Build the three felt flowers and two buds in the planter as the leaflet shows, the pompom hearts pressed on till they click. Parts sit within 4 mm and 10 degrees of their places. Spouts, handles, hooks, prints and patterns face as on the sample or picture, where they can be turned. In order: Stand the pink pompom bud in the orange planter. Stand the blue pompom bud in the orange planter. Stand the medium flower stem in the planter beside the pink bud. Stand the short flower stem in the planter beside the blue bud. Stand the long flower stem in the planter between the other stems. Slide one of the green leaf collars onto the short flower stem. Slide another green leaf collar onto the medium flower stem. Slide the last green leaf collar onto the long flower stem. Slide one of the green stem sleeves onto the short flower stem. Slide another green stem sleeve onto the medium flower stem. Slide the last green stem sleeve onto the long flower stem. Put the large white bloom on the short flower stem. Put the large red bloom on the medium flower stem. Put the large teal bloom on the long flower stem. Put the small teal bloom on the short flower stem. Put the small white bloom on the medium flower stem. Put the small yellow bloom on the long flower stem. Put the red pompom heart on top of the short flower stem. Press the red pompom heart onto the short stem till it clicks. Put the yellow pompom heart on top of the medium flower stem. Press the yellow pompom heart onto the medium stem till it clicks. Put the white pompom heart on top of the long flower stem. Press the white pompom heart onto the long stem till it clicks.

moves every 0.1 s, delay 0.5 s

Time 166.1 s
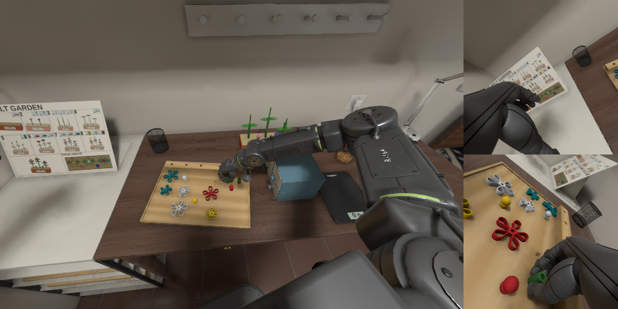C546 R496640352500600500405500531009t513528605i520548606m506550606r492534555l482533550e577557324 L385558296500600500535500406081t513510603i518411604m503410605r489410602l476412586e375533203 E479546

Rm500498499l501500498
Rr500500498l500500498
Ri499497499
hold
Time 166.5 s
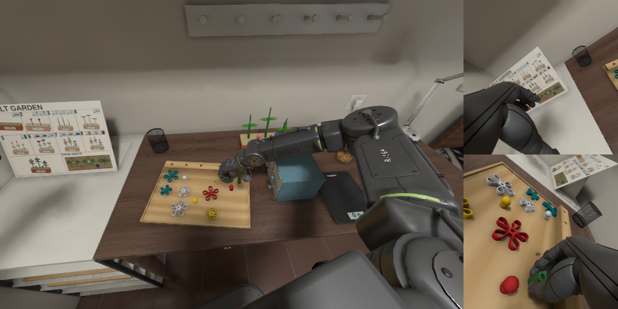C546 R496640352500600500405500531006t512529604i520547606m505549605r492534554l482533549e577557324 L385558296500600500535500406081t513510603i518411604m503410605r489410602l476412586e375533203 E479546

R501498499
R501493499
R501487499
R501481500
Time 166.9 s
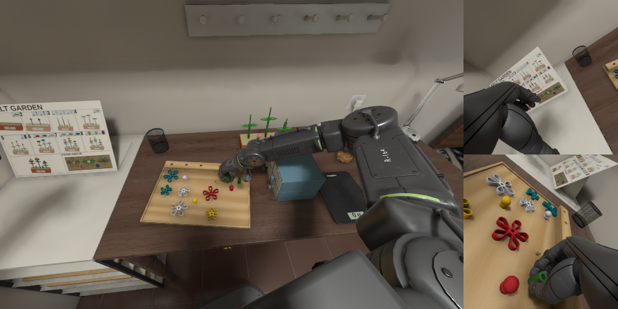C546 R496640352500600500405500531007t512529604i520547605m505549605r492534551l482533546e578557324 L385558296500600500535500406081t513510603i518411604m503410605r489410602l476412586e375533203 E479546

R502477501501501501500e506488498
R505471508501503501500e508485497
R509466516501505503500e511484495 Le500499501
R513463525502509505500
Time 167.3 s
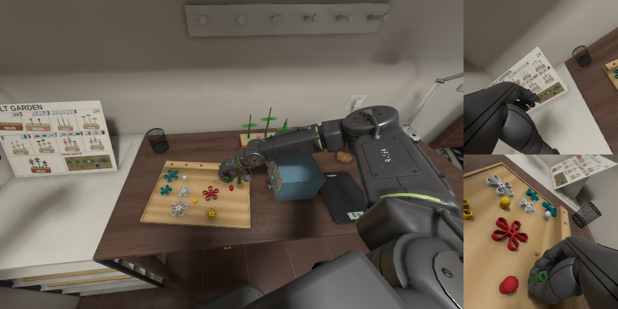C546 R496638352500600500405500531007t512529604i520548606m505549605r492534551l482533546e578556324 L385558296500600500535500406081t513510603i518411604m503410605r489410602l476412586e375533203 E479546

R517462533503513507500
R521460539504516508500
R523459544505517508500
R525458547505517508500
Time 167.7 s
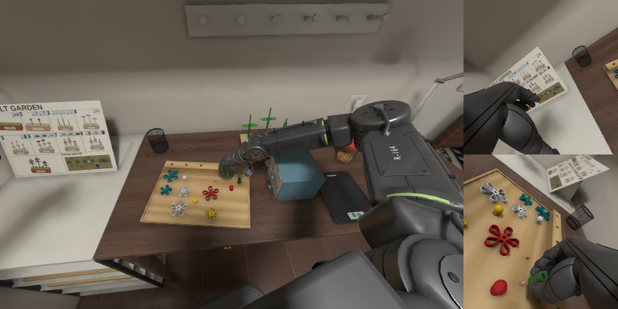C546 R497628355498600501406498534007t512529604i520548605m505549605r492534551l482533546e581551323 L385558296500600500535500406081t513510603i518411604m503410605r489410602l476412586e375533203 E479546

R525459549505516508500
R525459550505515508500e508492494
R525460550506515507500t501506499i499495499m500497499r500501499l500501499e503490497
R526461550507515507500i499495498
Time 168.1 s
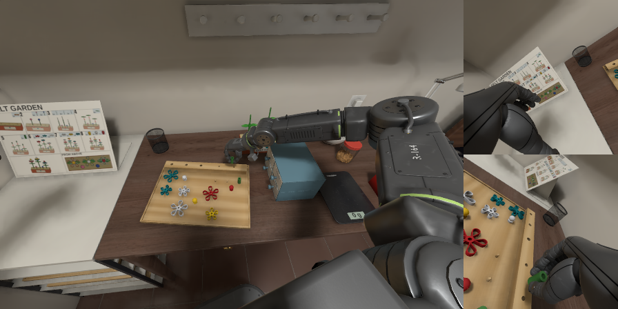C546 R502617366491599505413490548007t512529604i520548605m505549605r492534551l482533546e587548319 L385558296500600500535500406081t513510603i518411604m503410605r489410602l476412586e375533203 E479546

R525462550507516506500t501507498m500496498r500501498l500501499
R524465547507517507500l500501499
R522469543507517506500t502508498
R518476536506514505500m500498499l500500499
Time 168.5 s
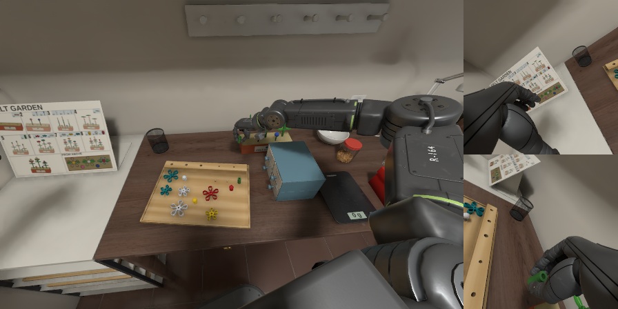C546 R510604382484598513423480561007t512529604i520547606m505549605r492534551l482533546e590546317 L385558296500600500535500406081t513510603i518411604m503410605r489410602l476412586e375533203 E479546

R515483530505510504500
R511493521504506502500
R508500513
R504503507
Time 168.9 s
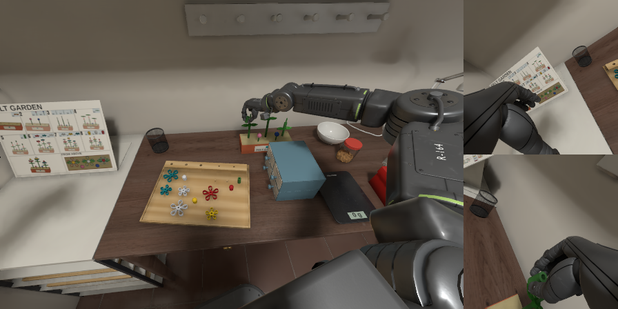C546 R518593398480595523437470572006t512529604i520547605m505548605r492535549l482535545e590543317 L385558296500600500535500406081t513510603i518411604m503410605r489410602l476412586e375533203 E479546

R502502503501501501500
hold
hold
hold
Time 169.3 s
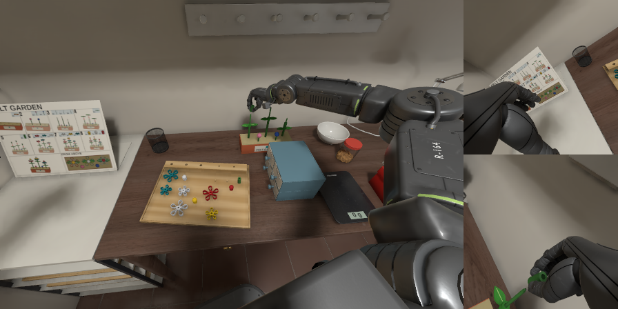C546 R522589407480594529445465576006t513529605i520547605m505549605r492535549l482534544e588543318 L385558296500600500535500406081t513510603i518411604m503410605r489410602l476412586e375533203 E479546

R499503497
R498507496
R498510496
R499509497
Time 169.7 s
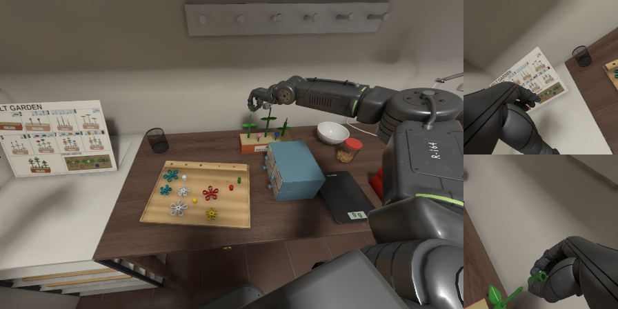C546 R522590408479593529446464576006t513529605i520547605m505549605r492535549l482534544e588544318 L385558296500600500535500406081t513510603i518411604m503410605r489410602l476412586e375533203 E479546

R500507497
R500505498
R501504498
R501503498
R501502498
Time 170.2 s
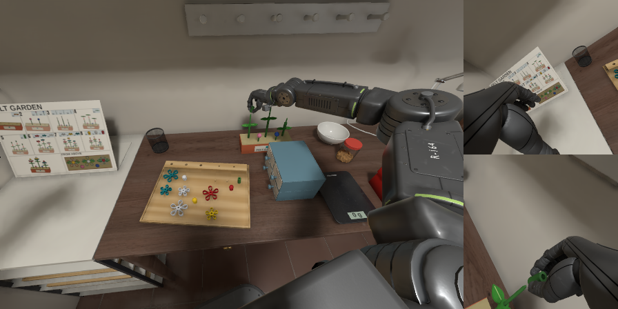C546 R521592407479593530446464576006t513529605i520547605m505549605r492535549l482534544e588545318 L385558296500600500535500406081t513510603i518411604m503410605r489410602l476412586e375533203 E479546

R501502497
hold
R501502498
R500502499499500499500
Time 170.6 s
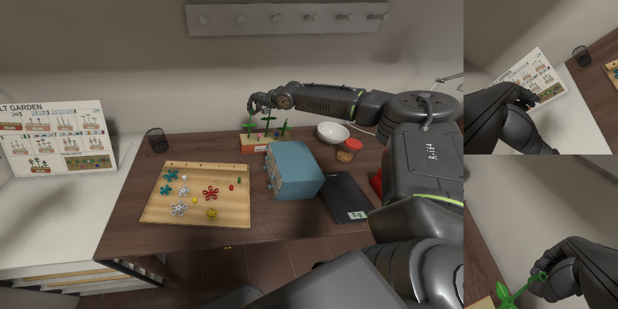C546 R521594407479593530446464576006t513529605i520547605m505549605r492535549l482534544e588545318 L385558296500600500535500406081t513510603i518411604m503410605r489410602l476412586e375533203 E479546

R500502501498500498500
R498501503493500495500e486495508
R497500503490500493500
R497499502491500494500
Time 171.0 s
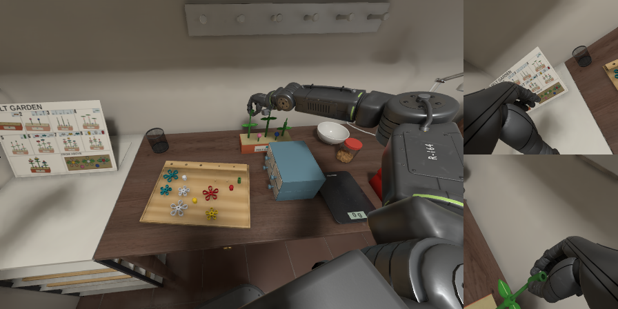C546 R522595406479593529446464576006t513529605i520547605m505549605r492535549l482534544e588546318 L385558296500600500535500406081t513510603i518411604m503410605r489410602l476412586e375533203 E479546

R498499500494500496500
hold
Rt500507497r499501499
hold
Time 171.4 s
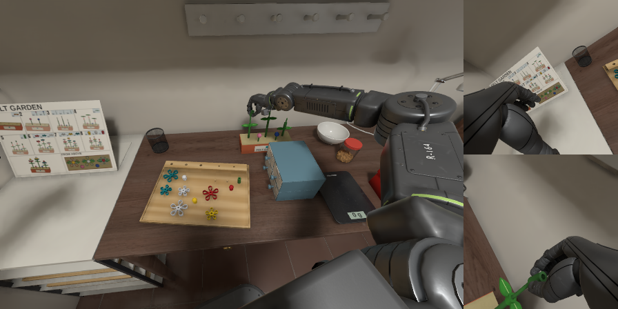C546 R521596407482595526445469577006t513529605i520547605m505549605r492535549l482534544e585545320 L385558296500600500535500407081t513510603i518411604m503410605r489410602l476412586e375533203 E479546

hold
R500500501495500496500
R499501502490500492500
R498502502485500489500
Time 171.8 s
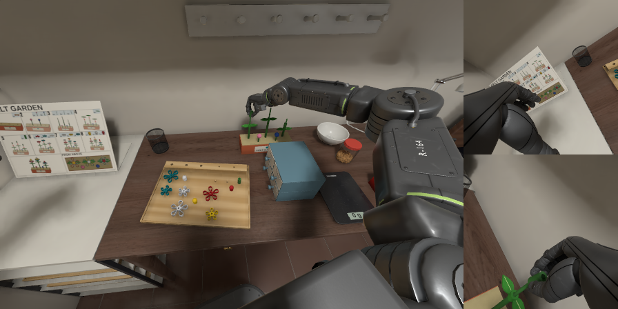C546 R521596407486597519444477579006t513529605i520547605m505549605r492535549l482534544e583545321 L385559296500600500535500407081t513510603i518411604m503410605r489410602l476412586e375533202 E479546

R497503502485500489500
R497507500489500492500
R498511499494500495500
R500515498
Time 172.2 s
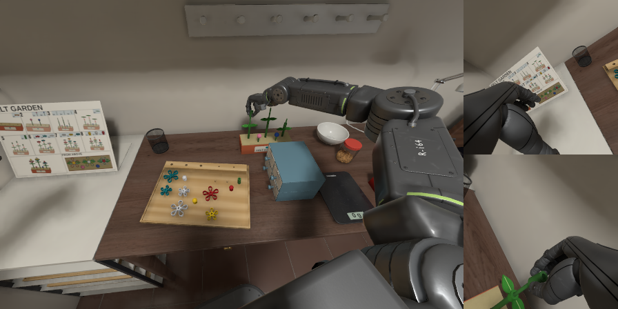C546 R521597408490598515443482580006t512529604i520547605m505549605r491536548l482534544e581544322 L385558296500600500535500407081t513510603i518411604m503410605r489410602l476412586e375533202 E479546

R501517499t502507499
R501517499
R501517499e495507503
R500514499e495504502
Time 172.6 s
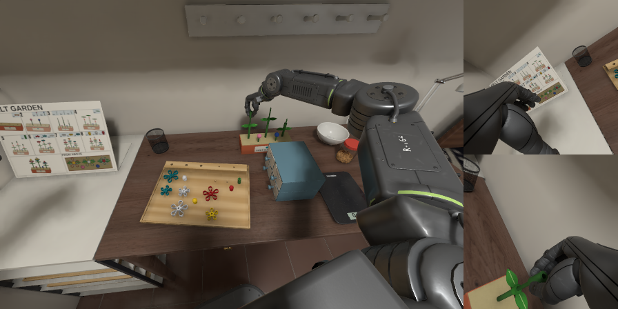C546 R520599408499600501442499582006t512529604i520547605m505549605r491536548l482534544e573545325 L385559296500600500535500407081t513510603i518411604m503410605r489410602l476412586e375533202 E479546

R500510499
hold
hold
R501500499
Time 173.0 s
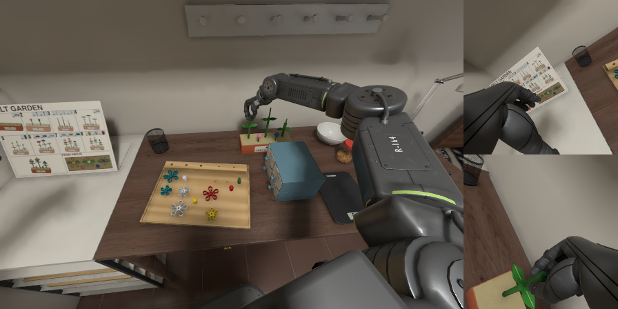C546 R520604408500600500442500582006t512529604i520547605m505549605r491536548l482534544e572547326 L385558296500600500535500406081t513510603i518411604m503410605r489410602l476412586e375534202 E479546

hold
hold
hold
Rt501504499i499498500m500498500
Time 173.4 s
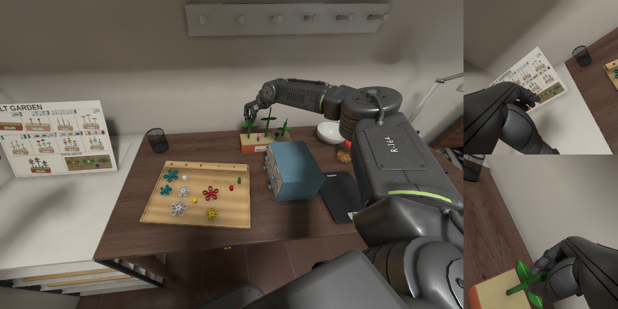C546 R520607408500600501442500582006t512529605i520547605m505549605r491536548l482534544e571547326 L385558296500600500535500406081t513510603i518411604m503410605r489410602l476412586e375533202 E479546

Rt499500500i500499500m500499500
Rt500499500i500501500m500501500
Rt500498500i500501499m500502499
Rt500498500i500503500m500503500
Rt500497500i500503500m500503500
Rt501493500i500510500m500508500r500500501l500499502
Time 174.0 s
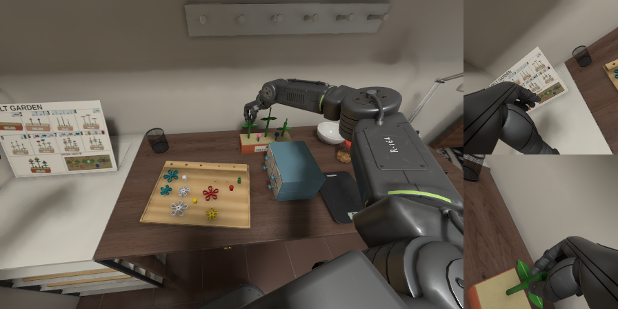C546 R520607408500600501442500582007t512529605i520548606m505549605r491536548l482534544e571547326 L385558296500600500535500406081t513510603i518411604m503410605r489410602l476412586e375533202 E479546

Rt501493500r501497503l501498503
Rr500498504l501498503
Rr500500502l500500504
Rr500500502
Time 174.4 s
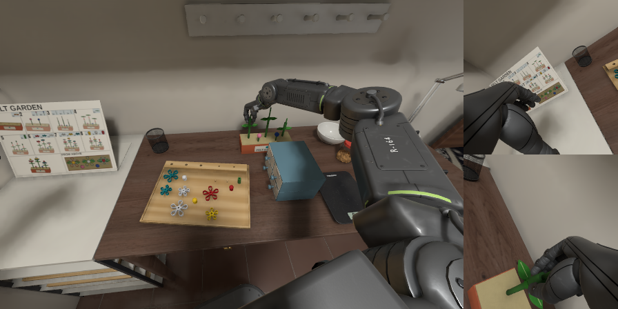C546 R520607408500600501442500582012t512526605i520550605m505551605r491536548l482534544e571547326 L385558296500600500535500406081t513510603i518411604m503410605r489410602l476412586e375533202 E479546

Rr500500502
Rl501500501
Rr500500502
hold
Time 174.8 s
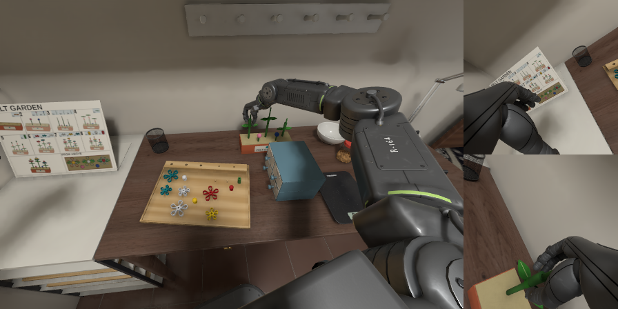C546 R520607408500600501442500582026t513520605i520559605m505559605r492534551l482532547e571547326 L385558296500600500535500406081t513510603i518411604m503410605r489410602l476412586e375533202 E479546

Rr500500502
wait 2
R500489499
R500480499
R501471499
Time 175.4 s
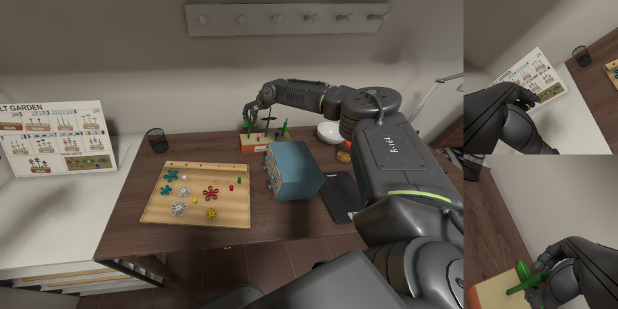C546 R520607408500600501442500582027t513519605i520559605m505559605r492534555l482533550e571547326 L385558296500600500535500406081t513510603i518411604m503410605r489410602l476412586e375533202 E479546

R501468497
R500466494
R498470488500501500500
R494486472500502500500
R491506455499504500500e525485487
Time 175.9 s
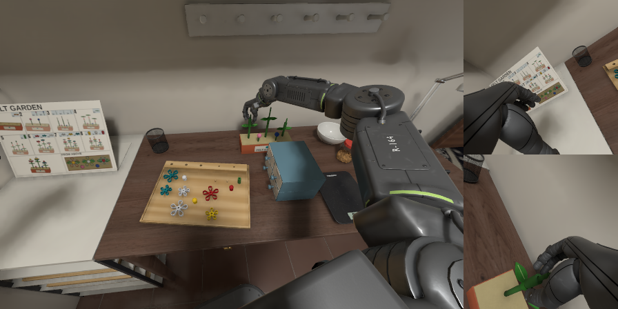C546 R520602408500600501442500582027t513519605i520559605m505559605r492534556l482533550e572545326 L385558296500600500535500406081t513510603i518411604m503410605r489410602l476412586e375533202 E479546

R489523443499505500500e528488485
R488533438499505501500
R488538436499504501500
R487541436499504501500e519515492
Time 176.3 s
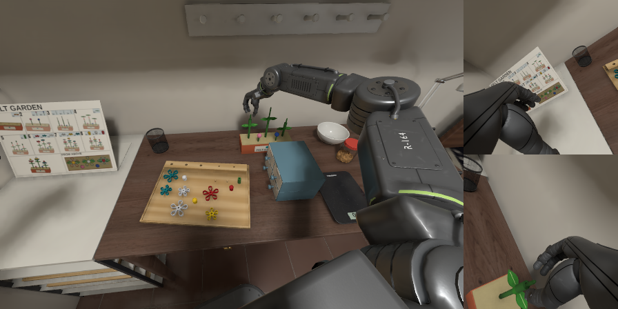C546 R520593405500600501443500582027t513519605i520559605m505559605r492534556l482533550e575540324 L385558296500600500535500406081t513510603i518411604m503410605r489410602l476412586e375533202 E479546

R487542437499504500500
R487542438500504500500
R487542440500504500500
R488542442500504501500
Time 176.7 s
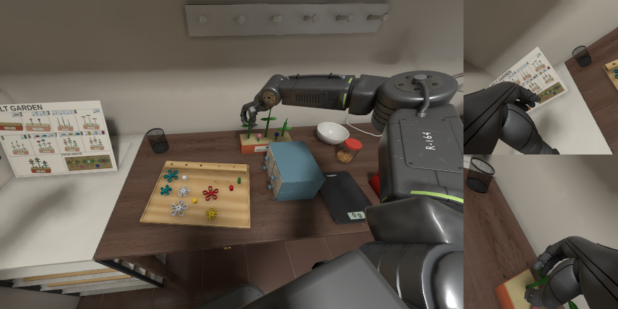C546 R516602387501600501448500585027t513519605i520559605m505559605r492534556l482533550e584538320 L385558296500600500535500406081t513510603i518411604m503410605r489410602l476412586e375533203 E479546

R489539449500504501500
R491536458
R494529472
R497522483499501500500
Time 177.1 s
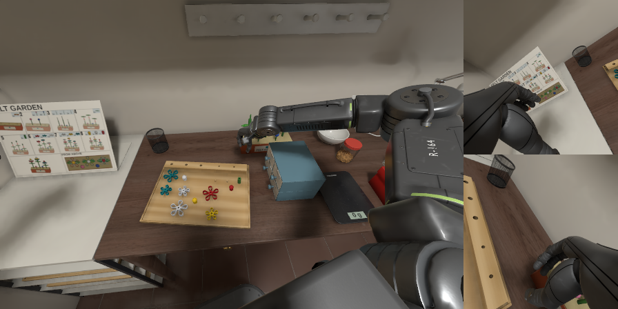C546 R511617365501600501452500588027t513519605i520559605m505559605r492534556l482533550e588544318 L385558296500600500535500406081t513510603i518411604m503410605r489410602l476412586e375533203 E479546

R499514492
hold
hold
hold
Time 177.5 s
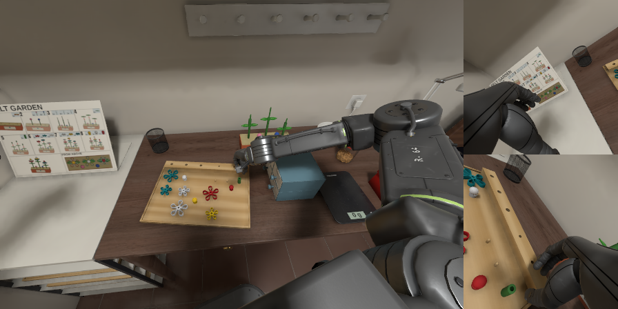C546 R508628353500600501455499589027t513519605i520559605m505559605r492534556l482533550e587552319 L385558296500600500535500406081t513510603i518411604m503410605r489410602l476412586e375533203 E479546

R501499499
hold
R501503499
R500511499e494504503
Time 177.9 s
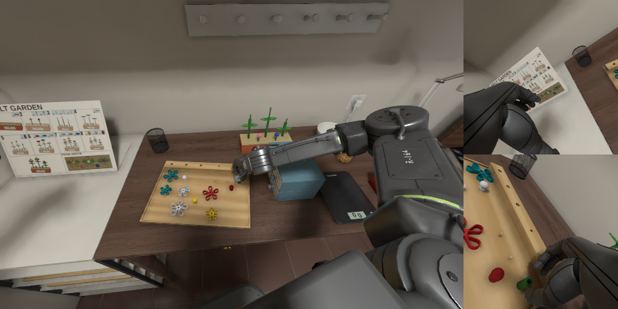C546 R508631351501600500455500589027t513519605i520559605m505559605r492534556l482533550e586554320 L385558296500600500535500406081t513510603i518411604m503410605r489410602l476412586e375533203 E479546

R500517499e494507503
R500520500e494509503
R501518500e495510502
R501514499e496506502
R501509499
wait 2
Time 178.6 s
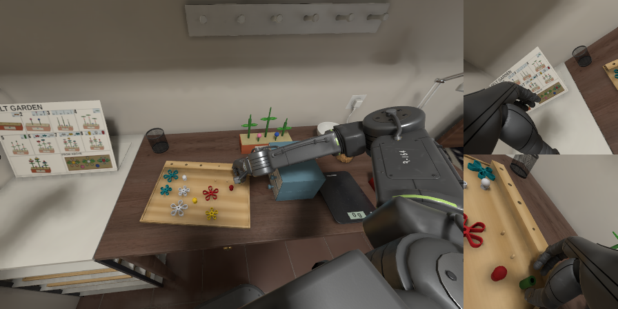C546 R508635351501600500455500589027t513519605i520559605m505559605r492534556l482533550e585555321 L385558296500600500535500407081t513510603i518411604m503410605r489410602l476412586e375533203 E479546

hold
hold
Rt500506499i500496500m500496500
hold
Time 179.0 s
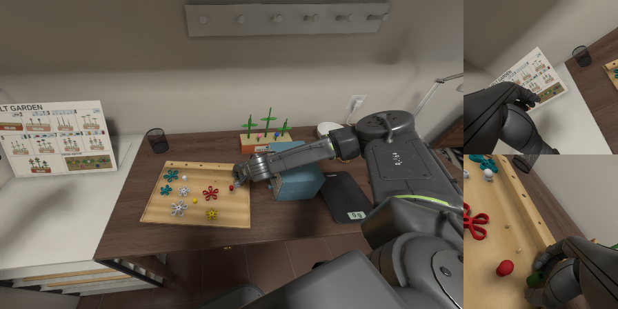C546 R508639351501600500455500589027t513519605i520559605m505559605r492534556l482533550e584557321 L385558296500600500535500406081t513510603i518411604m503410605r489410602l476412586e375533203 E479546

Rt500506500i500496500m500496500
Ri500495500m500496500
Rt500503500m500496500
Rt500504500i500495500m501496500
Rt500504500i500495500m501496500
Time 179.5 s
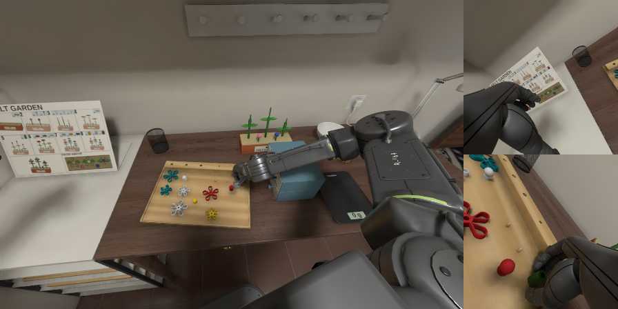C546 R508640351501600500455500589021t513523604i520556605m505556605r492534556l482533550e584558321 L385558296500600500535500406081t513510603i518411604m503410605r489410602l476412586e375533203 E479546

Rt500504500i500495500m500496500
Rt500504500i500499500m500501500
R500500499t500503499i499498499m500499499
Rt501507497i499496498m500497498r500500498l500500498
